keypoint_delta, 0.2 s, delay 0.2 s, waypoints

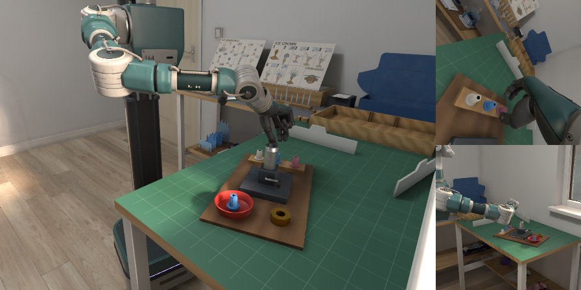R 191 283 725, 34 93 -12, 59 -11 80, 36, tips 15 22 124, 24 72 125, 7 72 125, -10 40 66, -22 39 60. Camera 1179, 1 39 92, 100 -4 0

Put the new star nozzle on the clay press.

R501520501505500505498500499t500500500m500500500r500500499l500500500
